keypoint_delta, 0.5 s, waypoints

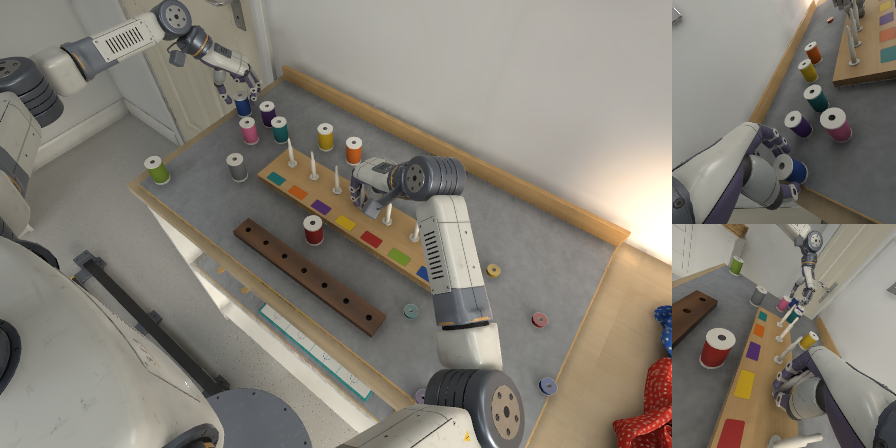R 45 623 483, -12 99 10, -58 -15 80, 0, tips 15 40 124, 24 55 126, 6 54 124, -10 42 60, -21 41 54. L -250 614 809, 0 100 0, -99 0 -11, 43, tips 15 -18 125, 24 -76 126, 6 -76 125, -10 -41 66, -21 -39 59. Camera 672, -1 82 57, 100 2 0

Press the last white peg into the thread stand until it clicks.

R500498501500500498500500498t501501499i499498499m500500500r500500501l500500501 L501501502504500500495500499t500497500i499503500m500502500r500500500l500500500
